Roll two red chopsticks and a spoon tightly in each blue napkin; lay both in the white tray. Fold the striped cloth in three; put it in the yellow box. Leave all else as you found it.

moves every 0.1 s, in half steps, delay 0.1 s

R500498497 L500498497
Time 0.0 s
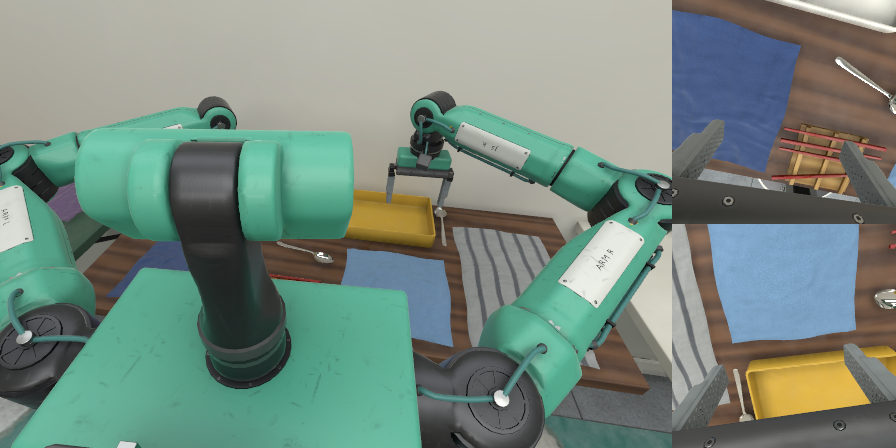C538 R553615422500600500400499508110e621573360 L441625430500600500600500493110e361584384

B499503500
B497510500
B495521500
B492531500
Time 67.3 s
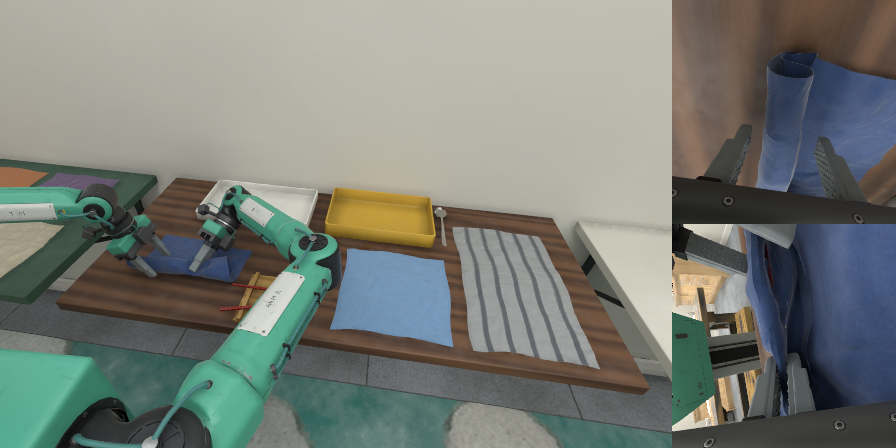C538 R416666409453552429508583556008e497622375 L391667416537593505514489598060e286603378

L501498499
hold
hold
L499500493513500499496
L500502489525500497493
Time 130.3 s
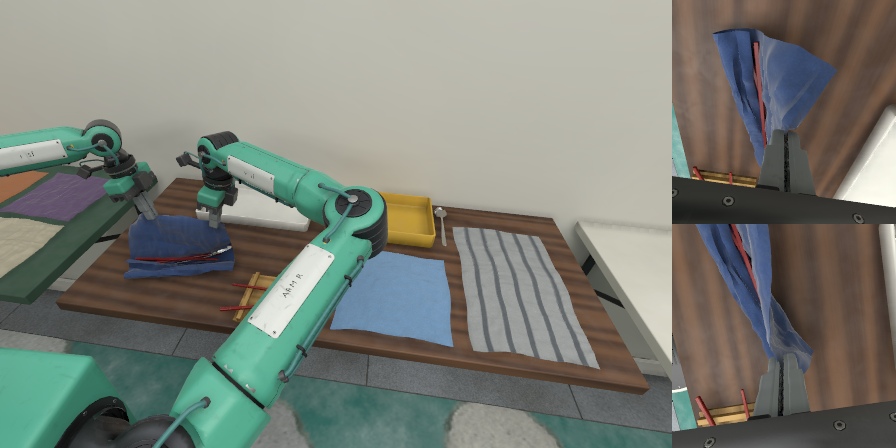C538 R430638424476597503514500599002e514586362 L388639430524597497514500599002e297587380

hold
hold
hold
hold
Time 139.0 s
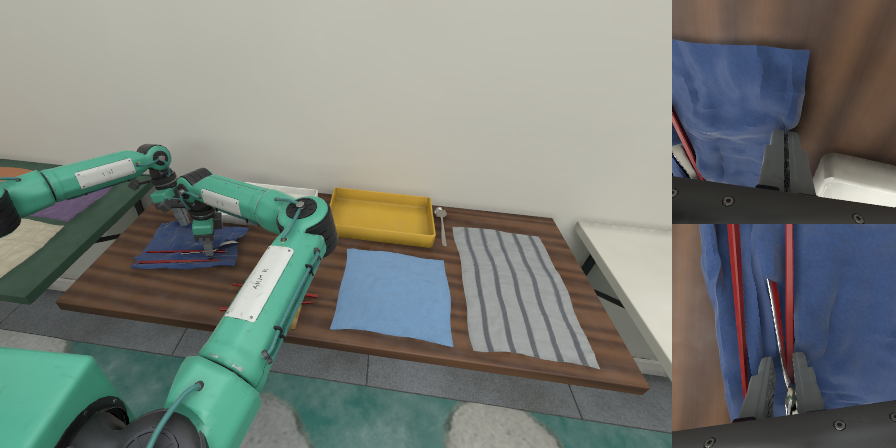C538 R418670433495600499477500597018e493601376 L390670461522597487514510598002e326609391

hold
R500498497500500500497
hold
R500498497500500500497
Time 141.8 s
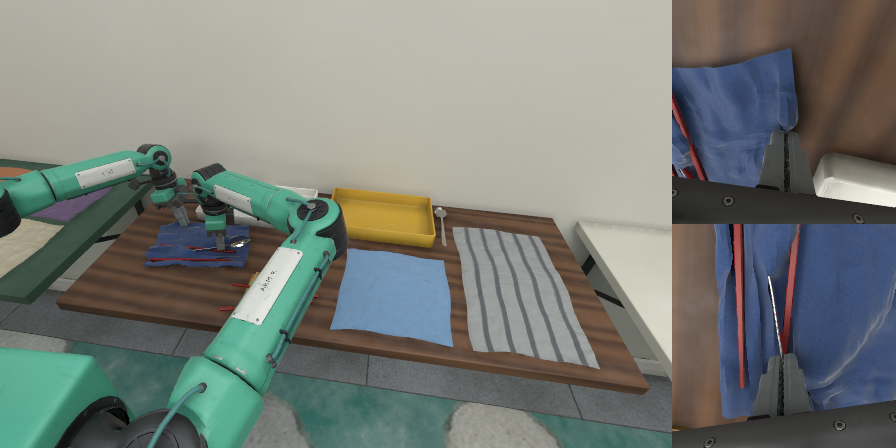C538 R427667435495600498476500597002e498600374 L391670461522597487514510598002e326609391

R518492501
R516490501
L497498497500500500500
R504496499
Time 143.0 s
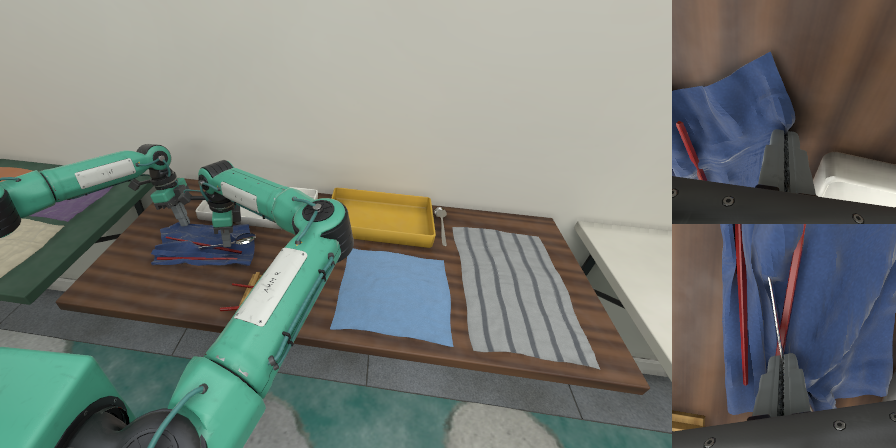C538 R430666436494600499476500597002e500599373 L391670461523596486515511598002e326609391

hold
R496492496500500500504
R492486494
R489484494
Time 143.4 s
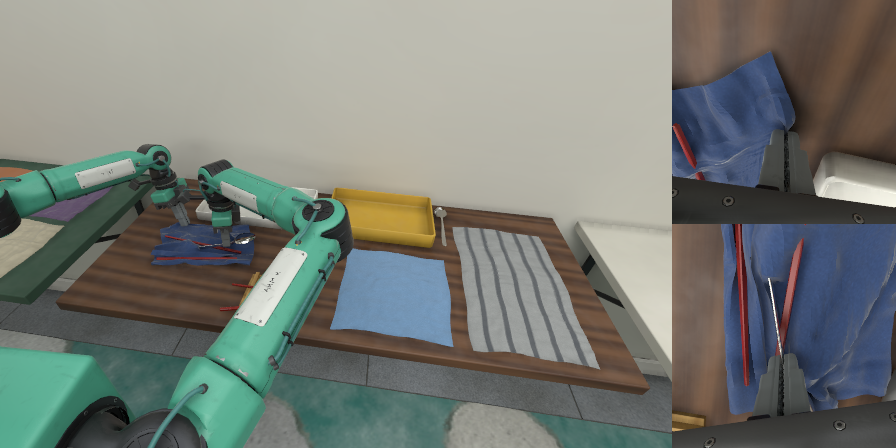C538 R430665436494600499476500597002e500599373 L391670461523596486515511598002e326609391

R487484496
R487484496
R487484496
R487484496
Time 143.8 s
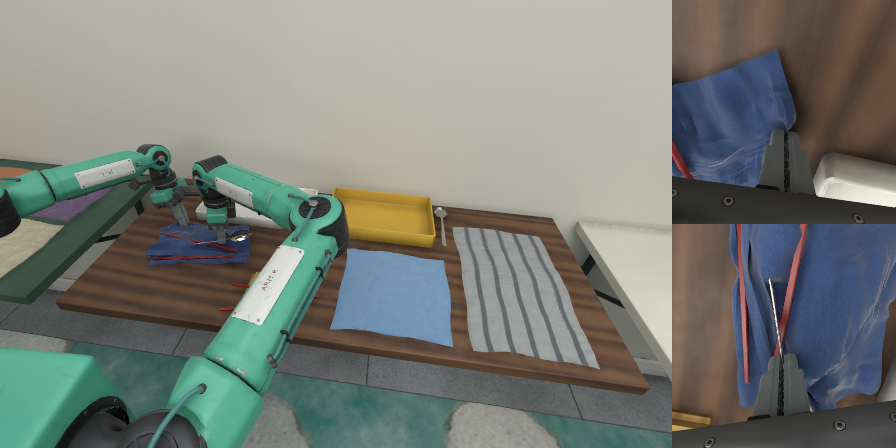C538 R427662436494600499476500597002e499598373 L390670461523596486514510598002e326609391

R487484496
R487484496
R490486496
R493490496
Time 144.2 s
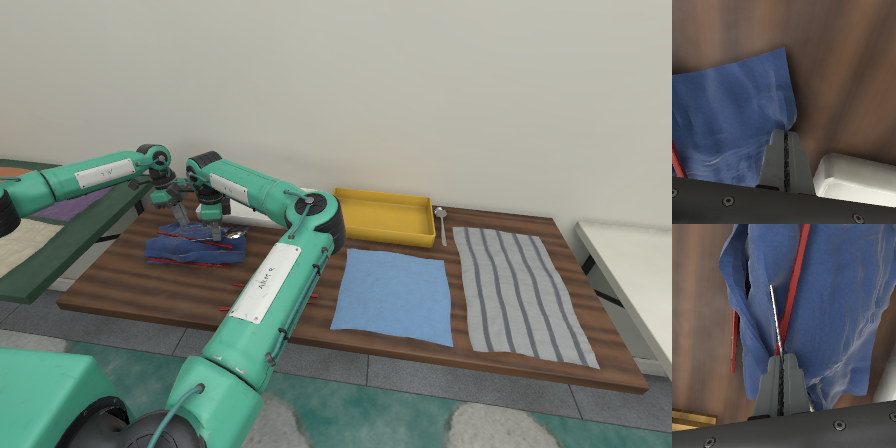C538 R424659435494600499476500597002e497596374 L390670461522597486514510598002e326609391

hold
hold
hold
hold
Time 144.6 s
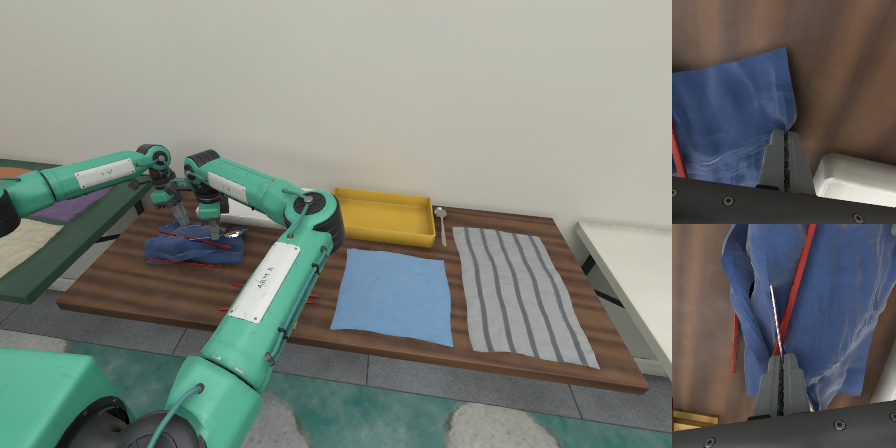C538 R424658435494600499476500597002e496596374 L390670461522597487514510598002e326609391

hold
hold
hold
hold
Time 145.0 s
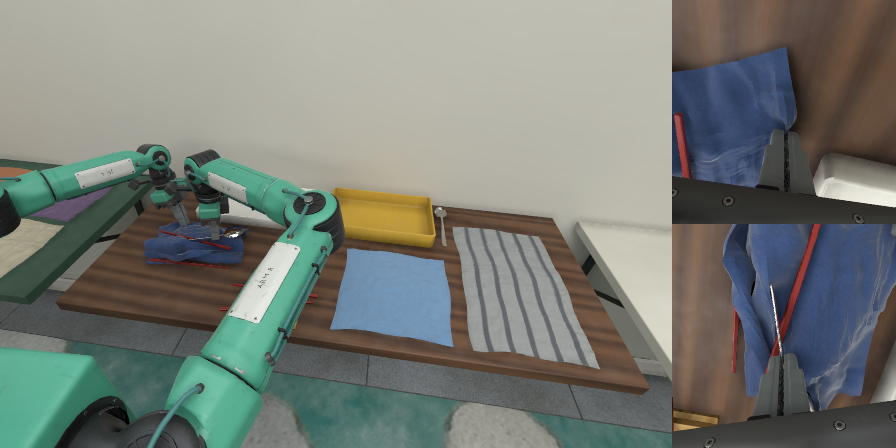C538 R424658435494600499476500597002e496596374 L390670461522597487514510598002e326609391

hold
hold
hold
hold
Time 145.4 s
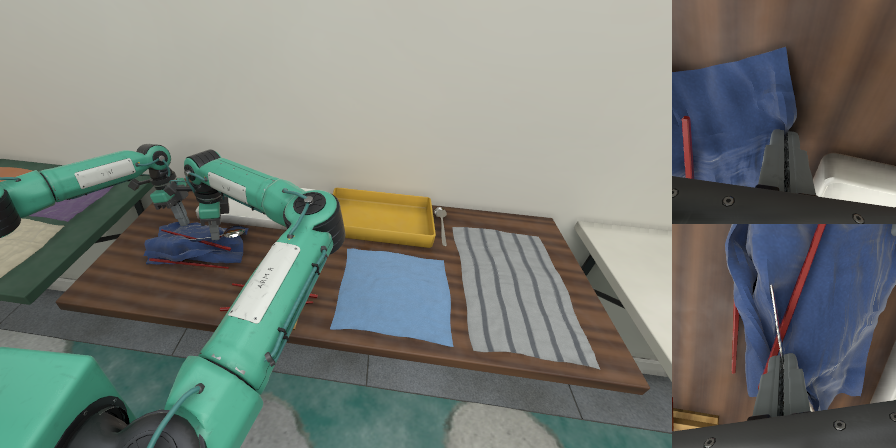C538 R424658435494600499476500597002e496596374 L390670461522597487514510598002e326609391

hold
hold
hold
R501498499513500504500
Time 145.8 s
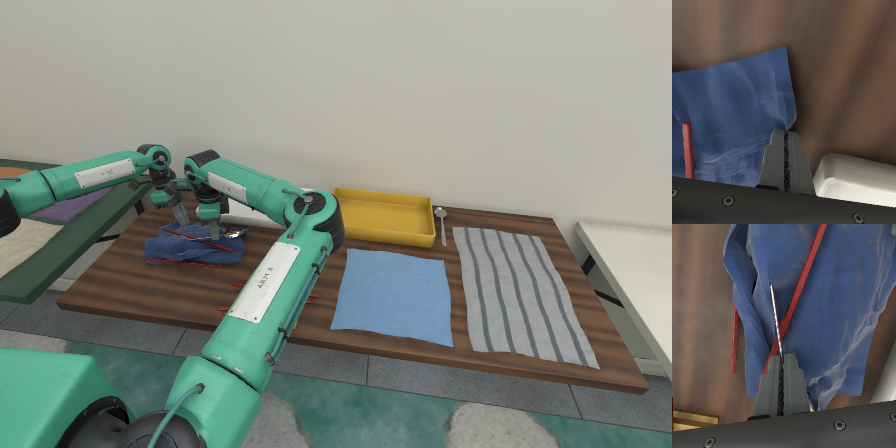C538 R424658435494600499476500597002e496596374 L390670461522597487514510598002e326609391

R501498499524500510500
R500496497527500513500
R500498497525498514500
R500498497527498516500
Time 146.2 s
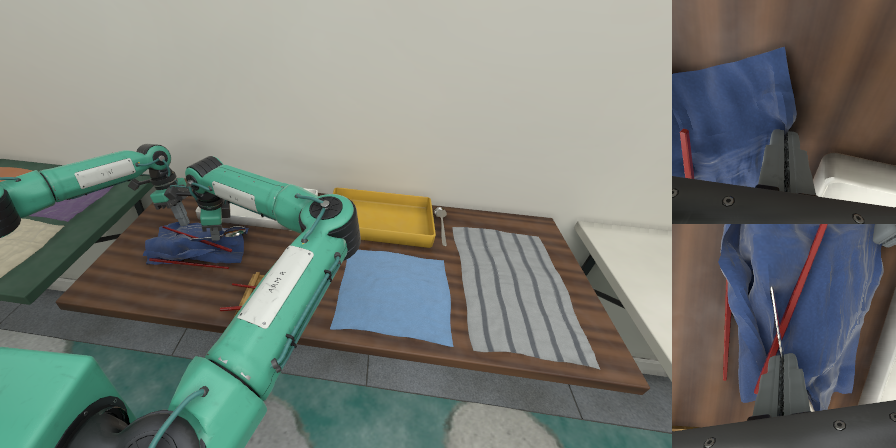C538 R424658435487598515477482596002e503596371 L390670461522597487514510598002e326609391

R499498499528498514500
R500498497527498513500
R500498497527498513500
R500498497527498513500
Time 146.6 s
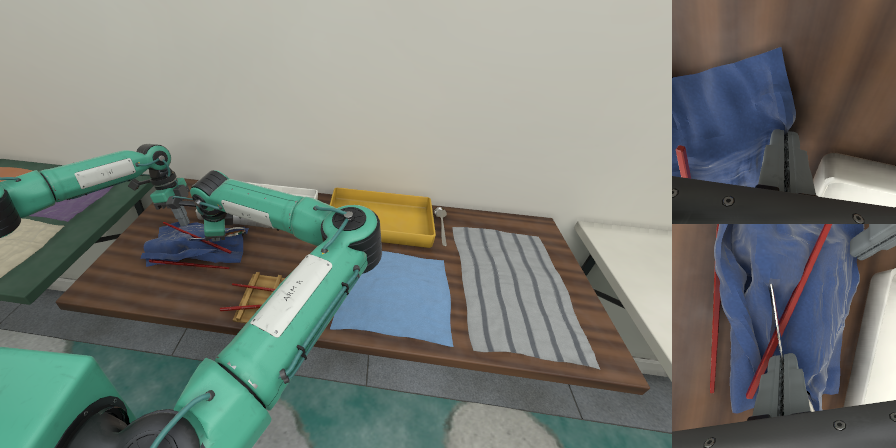C538 R424658435477591535478460589002e513598366 L390670461522597486514510598002e326609391

R500498497527496513500
R499498499527496513500
R499498499527496513500
R499498499527496513500
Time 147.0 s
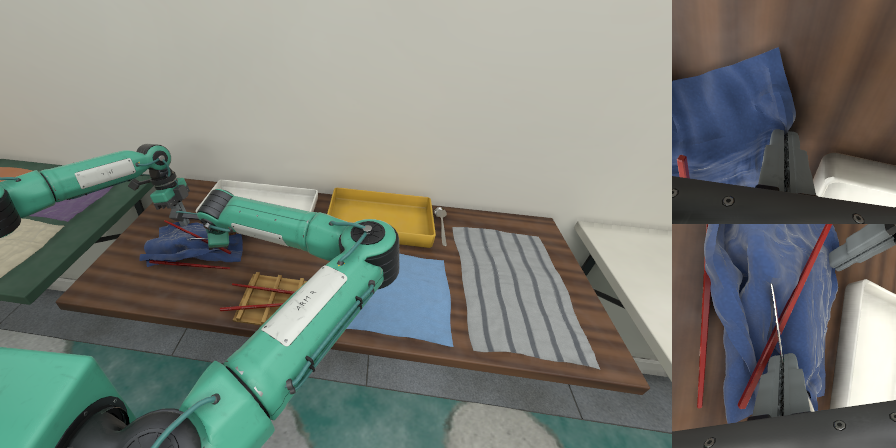C538 R424659435468579552481441578002e521602361 L391670461522597486514510598002e326609391

R500496497525496511500e523524483
R500496497516496507500
hold
hold
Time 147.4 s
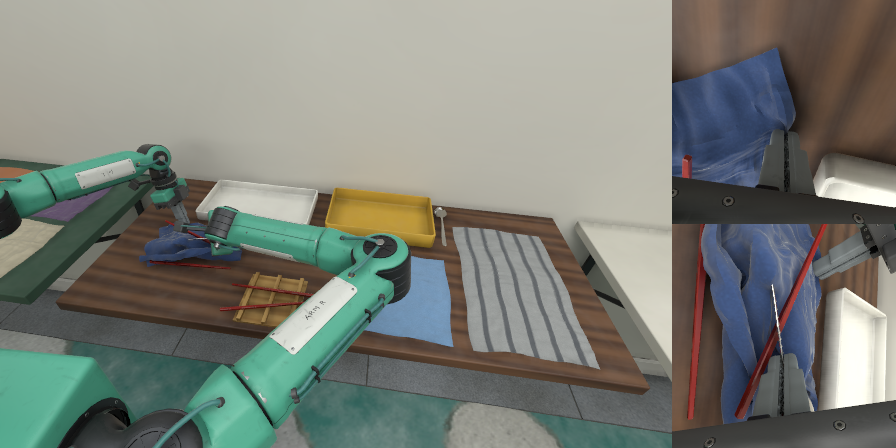C538 R424658435461568562484429568002e526606357 L391670461522597486514511598002e326609391

hold
hold
hold
L499498499500500500512
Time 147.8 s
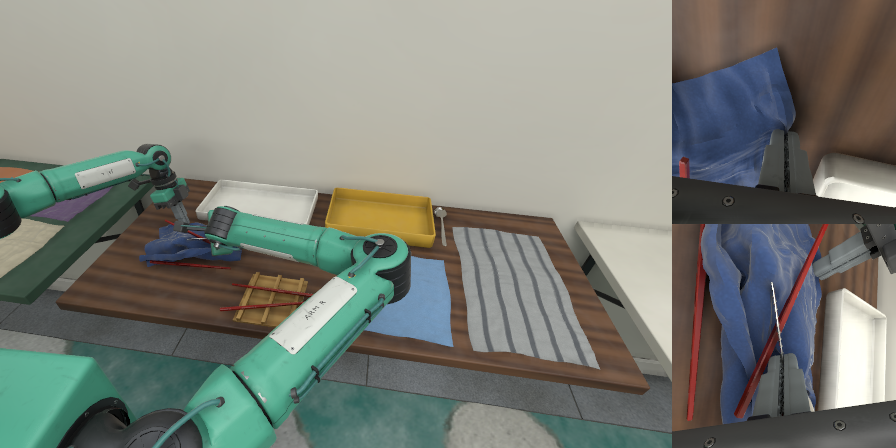C538 R424658435461568562483429568002e526606357 L391670461522596486514511598002e326609391

hold
hold
hold
L499492499
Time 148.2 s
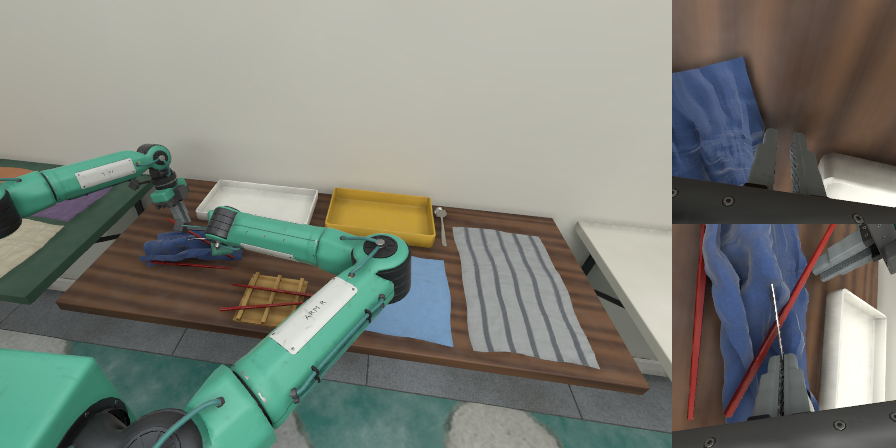C538 R424658435461568562483429568002e526606357 L390670461522596486514511598014e327609391

L499478501
L501468501500498500496
L504466499496496501500
L510468496493496501497
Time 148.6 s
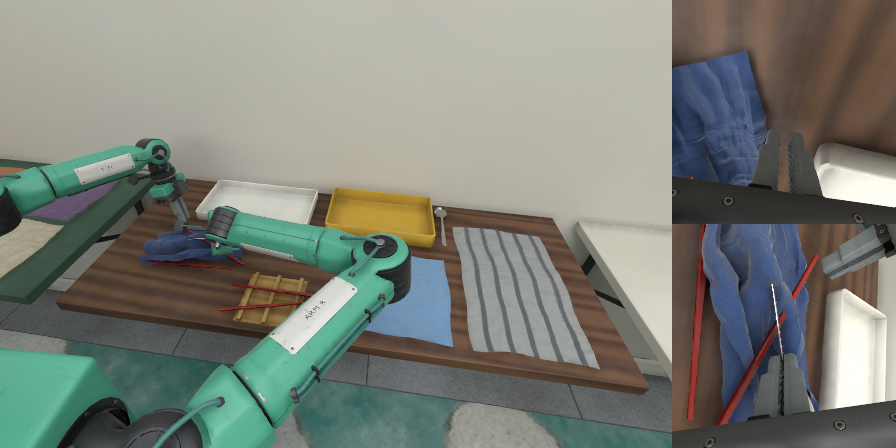C538 R424658435461568562483429568002e526606357 L391665462522596486513511598010e327607391

L518468496494494503500
L527468493494494503497
L537470492496494501500
L544476490494494500500
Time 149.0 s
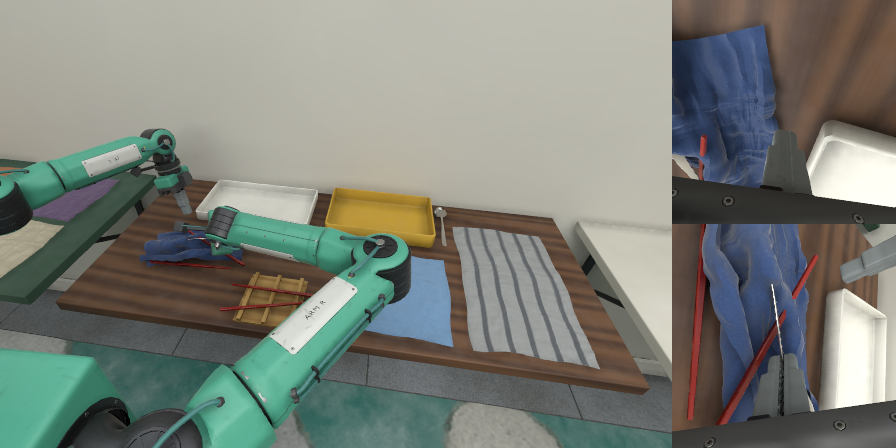C538 R424658435461569562483429568002e526606357 L396658461521596482509516598000e334605391

L550482487493494501500
L552488487494496503500
L554492486494496503500
L557496483494494503500
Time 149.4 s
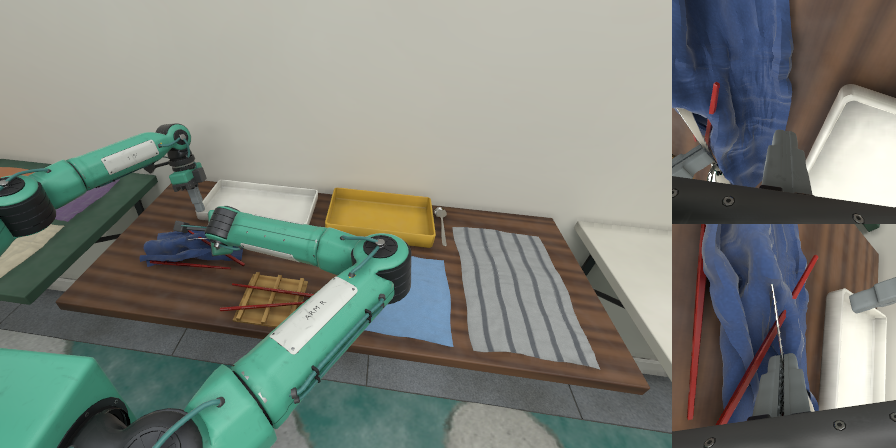C538 R424658435461569562483429568002e526606357 L407655460521595478505521598000e347604390

L555502482494494503500
L554508483496494501500
L545510480496494501500e623524459
L524506482e583518468
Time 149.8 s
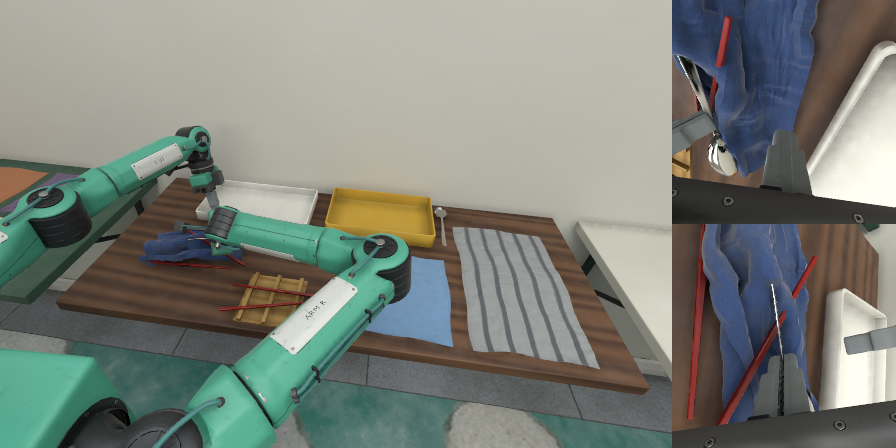C538 R424658435461569562483429568002e526606357 L420656457521595475500526597000e367607386

L504500487
hold
hold
hold
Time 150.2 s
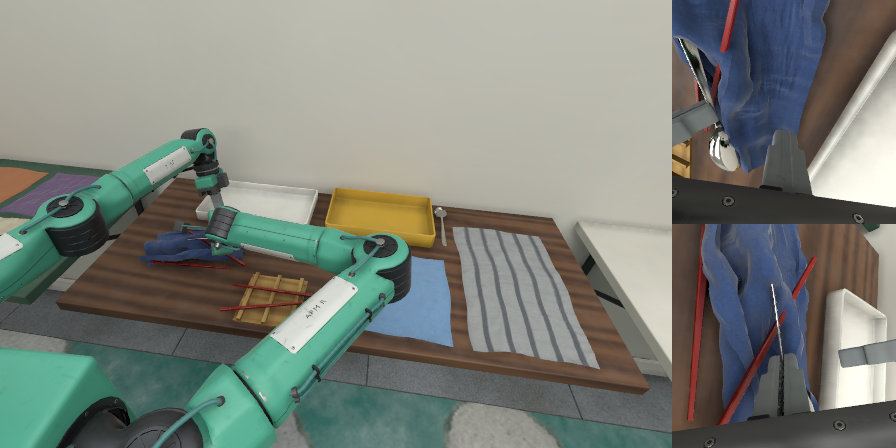C538 R424658435461569561483429568002e526606357 L422657456521594474499527596000e378608382

hold
hold
L494498492
hold
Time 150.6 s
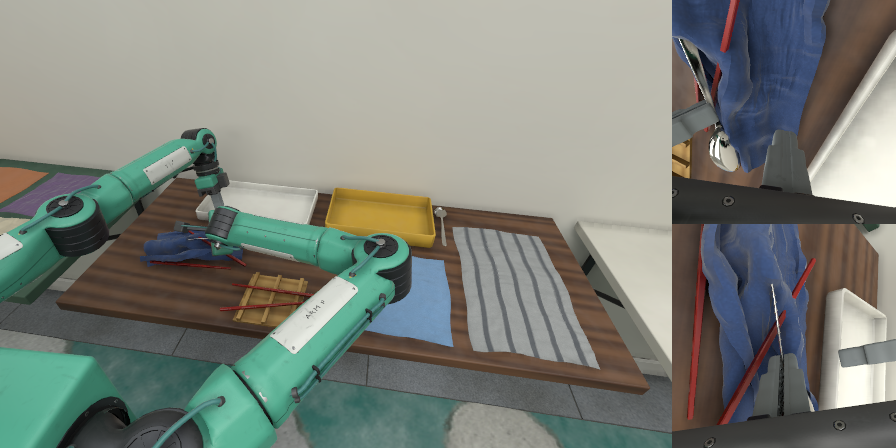C538 R424658435461568562483429568002e526606357 L422657456520594474499526596000e378608382

hold
hold
R496498490 L497502492503500500532e438494528
R493500484 L497504483504498499500e380484546
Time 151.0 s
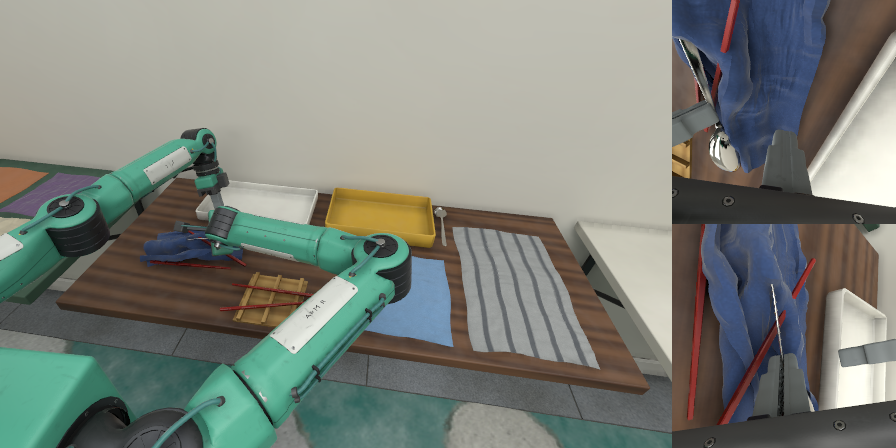C538 R424658435461568562483429568002e526606357 L423657456520595474499526596000e378608382

R490500482 L490504473504496499500e385486535
R492498480 L494502472506498497500e429498520
R496500479 L501502476504498499500e459502507
R494500480 L503504480506498500500e467506504
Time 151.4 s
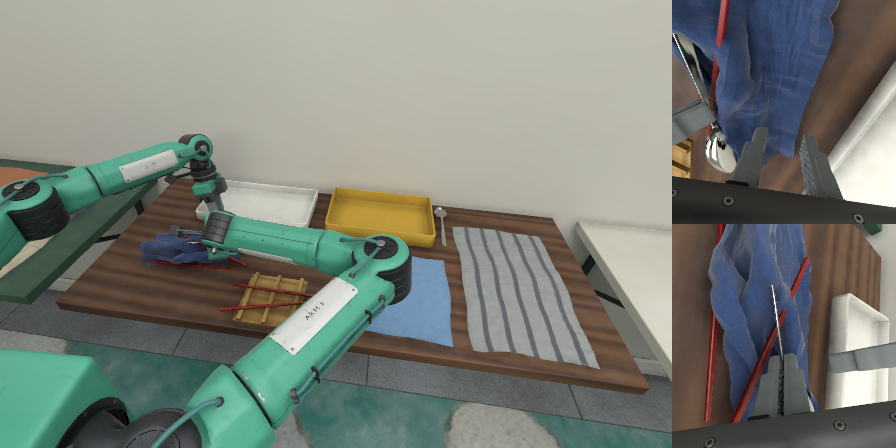C538 R423659431461568562483429568002e527607357 L422659452521595478497523597032e355605389

R493500482 L500504480506498500500e469504503
R492502480 L497506480504498499500e476500504
R492498480 L499504482504498499500e480498503
R493498479 L501504482506498500500
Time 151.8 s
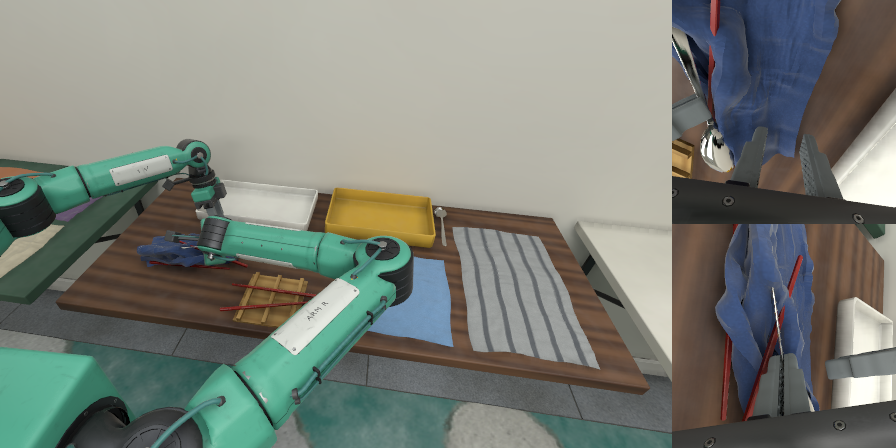C538 R421659427461568562483429568002e527607356 L423660448521596483496519598032e347605391

R493500479 L501504482506496500500
R493500482 L499504482504498499500
R494498486 L497502486504498499500
R496498493
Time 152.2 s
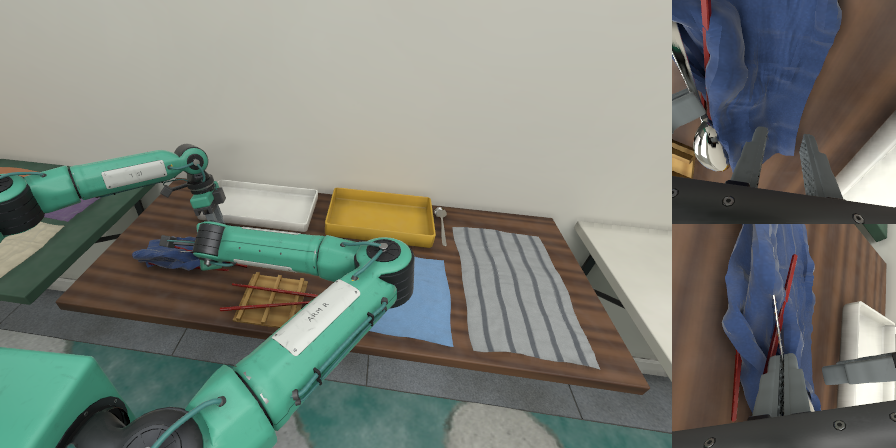C538 R420660423461568562483429568002e527608356 L423661444522597487494515599032e341604391

hold
hold
hold
hold
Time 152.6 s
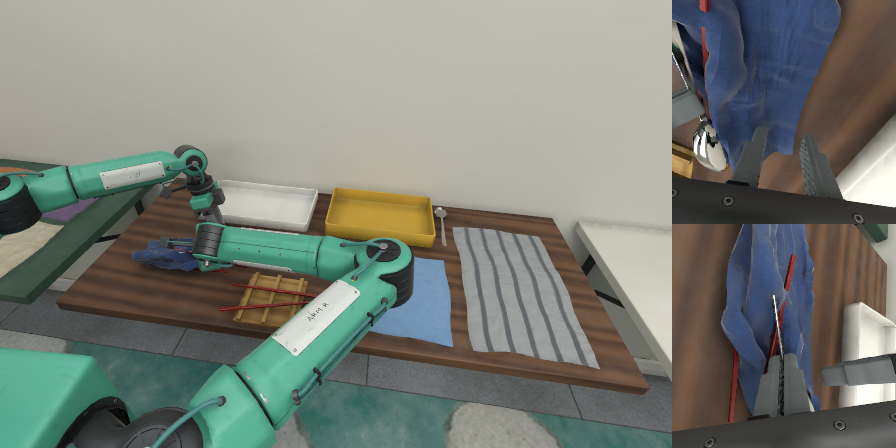C538 R420660423461568562483429568002e527608356 L424661444522597488493514599032e340603391

R497498497 L497498497
hold
L496498499
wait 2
L506502497503500503503
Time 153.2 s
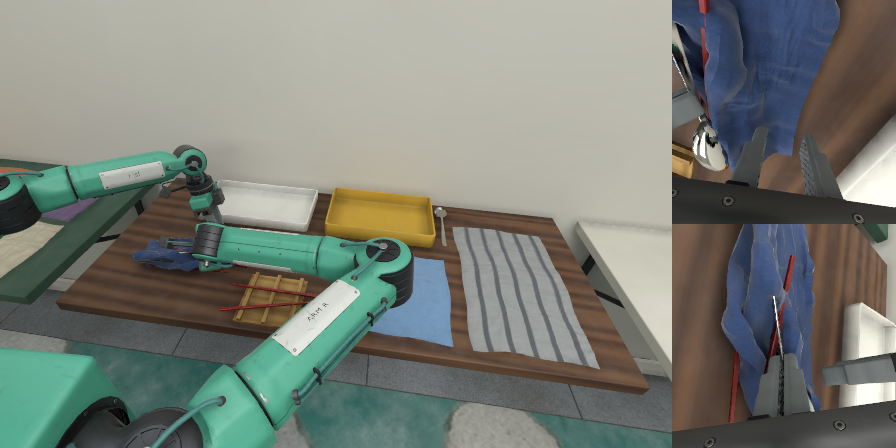C538 R420660423461568562483429568002e527608356 L423661444522597488493514599032e340604391

L513508496507500504500
R499498499 L517514494508500506500
L517518494508500506500
L514522494507500504500
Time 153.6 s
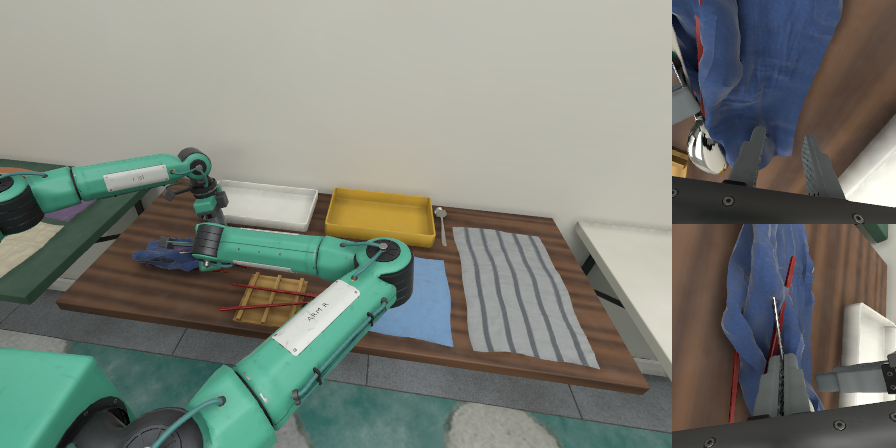C538 R420660423461568562483429568002e527608356 L426663444519598492493510599035e342603391

L506526497507500504500
L501524499507500504500
L500518500507500504500
L499514499506500503500
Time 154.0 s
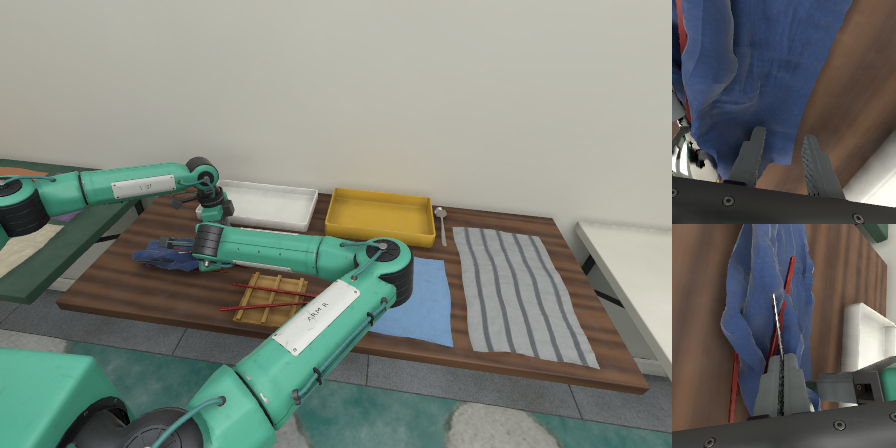C538 R420660423461569562483429568002e527608356 L428669444515599497493504600035e344605391

L497512497
L497508497
L499502499
L499500499
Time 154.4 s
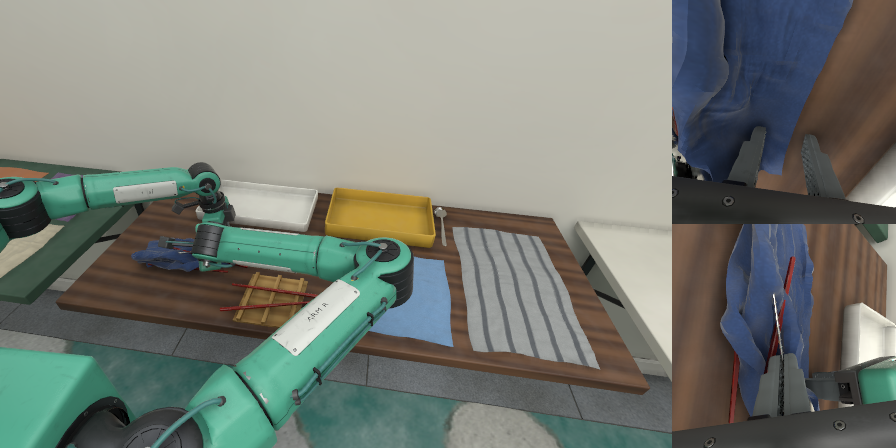C538 R420660423461568561483429568002e527608356 L428672444514599499493502600035e345605391

hold
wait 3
L499500499
hold
L499500496500500500494
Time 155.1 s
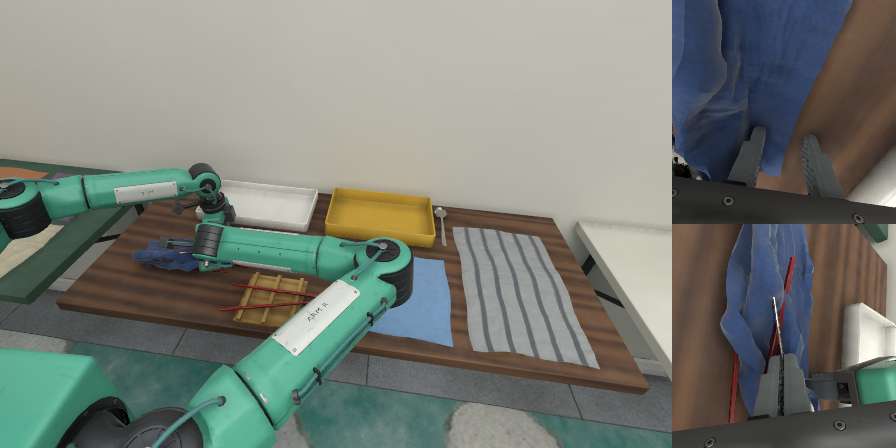C538 R420660423461568562483429568002e527608356 L428673444514599499493502600035e345606391

hold
L499502493500500500495
hold
L499502493500500500495
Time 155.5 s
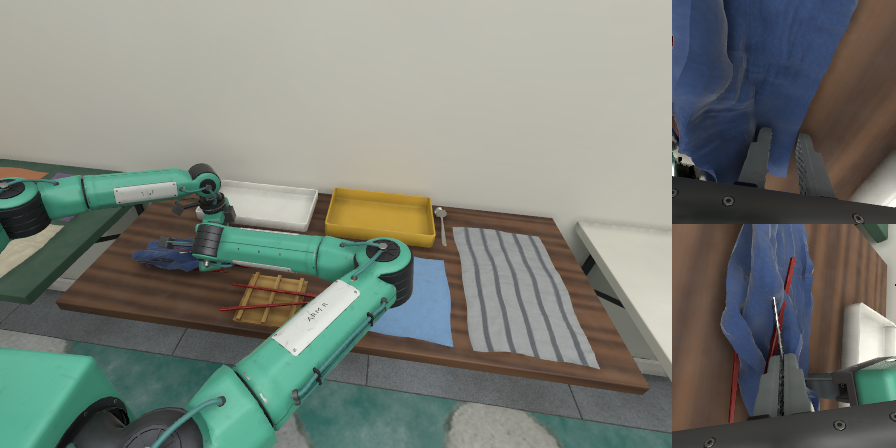C538 R420660423461568562483429568002e527608356 L428673443514599499493502600024e345606391

L499502490
L497502492501498499495
L499502493
L499502493500500500496
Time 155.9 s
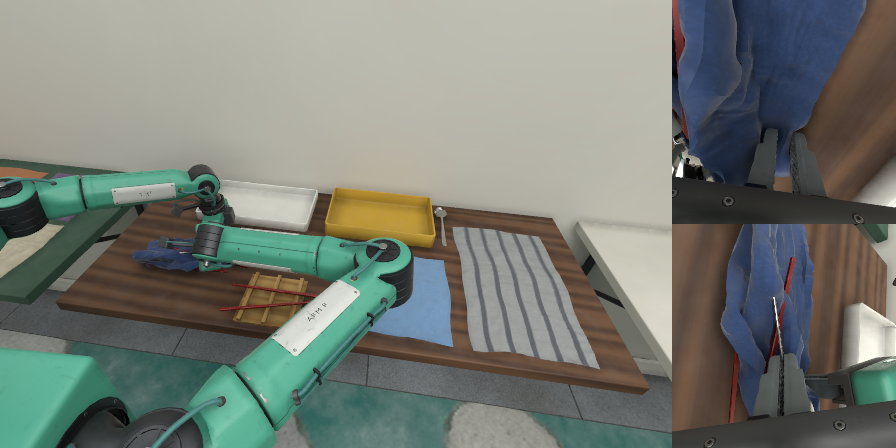C538 R420660423461568562483429568002e527608356 L428672442514599499492502600014e344605391

L497502492
L497502492500500500496
L499502493
L499502493500500500497
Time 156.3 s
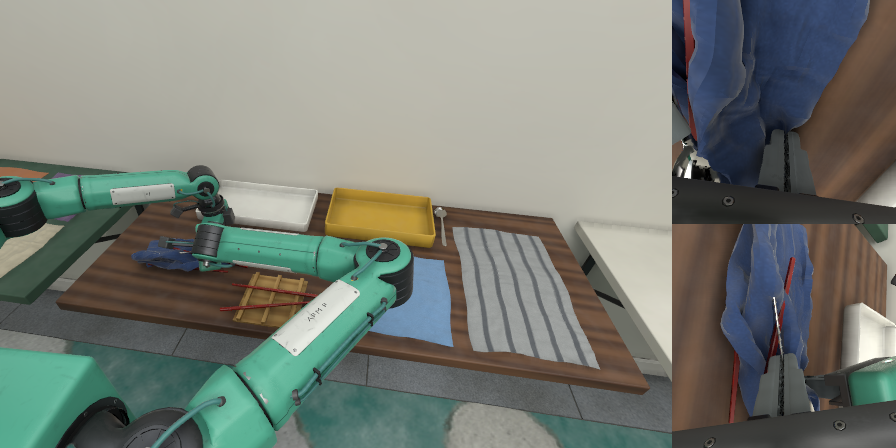C538 R420660423461568562483429568002e527608356 L428672440514599499492502600002e343605391

hold
hold
hold
R499496496501500501490 L499500496
R499494496 L499498496
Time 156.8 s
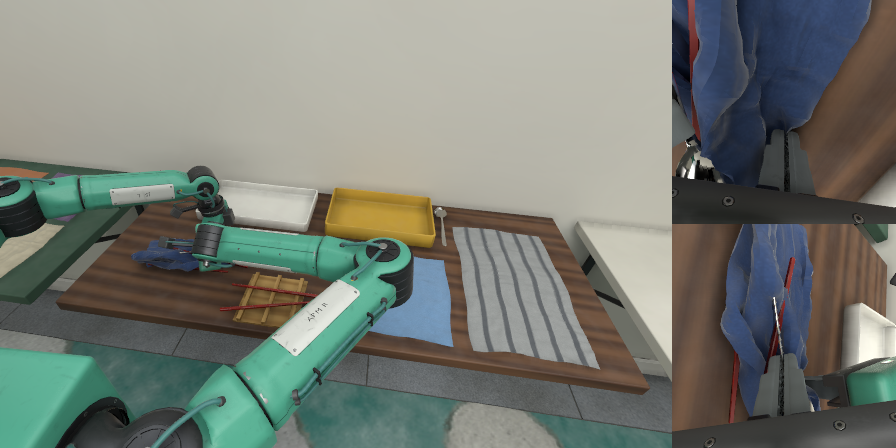C538 R420660423461568562483429568002e527608356 L428672440514599499492502600002e343605391

R499492493
R499490493
R499490493
R499492493
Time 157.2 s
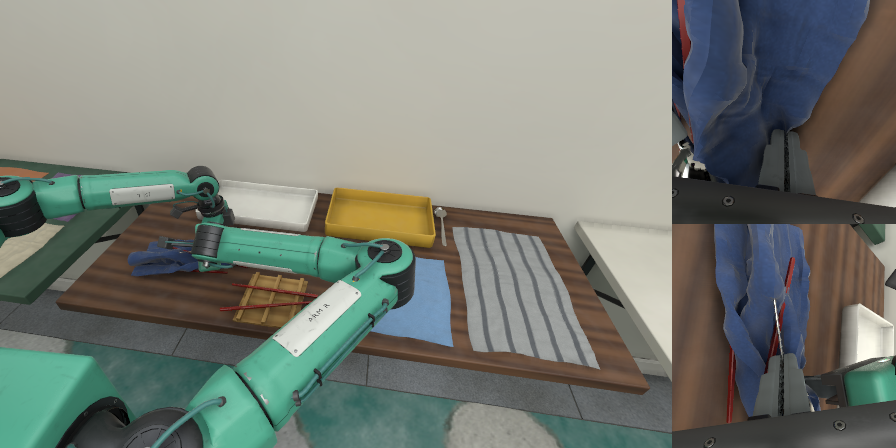C538 R420659422460568562484429568002e528608356 L428672440514599499492502600002e343605391

R499492493
R499492493
R499492493
R499492493
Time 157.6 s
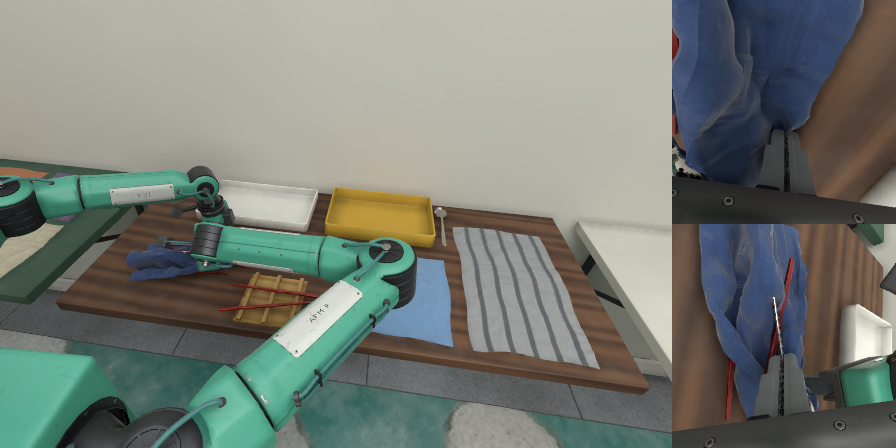C538 R420657421460568562484429568002e528607355 L428672440514599499492502600002e343605391

hold
hold
hold
hold
hold
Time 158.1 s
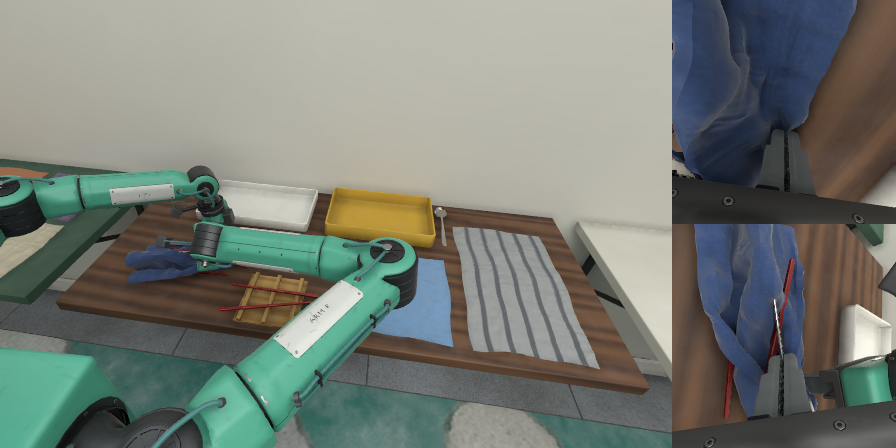C538 R420657420460568562484429568002e528607355 L428672440514599499492502600002e343605391

R499494496
R499492493
R499492493
R499492493
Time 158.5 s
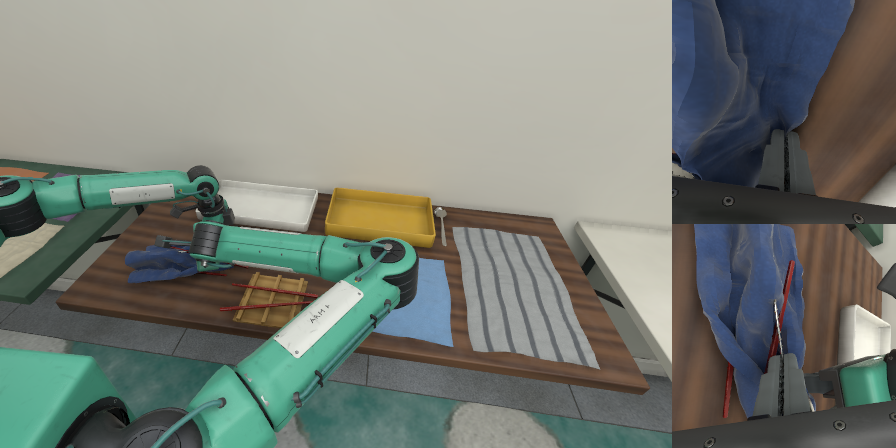C538 R420656420460568562484429568002e529607355 L428672440514599499492502600002e343605391

R499492493
R499490493
R499490493501500499500
R497490492
